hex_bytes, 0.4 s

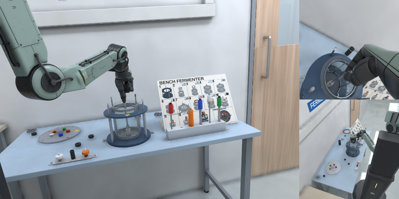R -149 227 959, 0 100 2, 6 -2 100, 0, tips 20 44 148, 22 66 150, 8 54 76, -14 51 68. Base. Camera 439, -2 24 97, 100 8 0

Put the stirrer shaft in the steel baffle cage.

800802869800800800FFF800800800800800800800800800800800800800800800
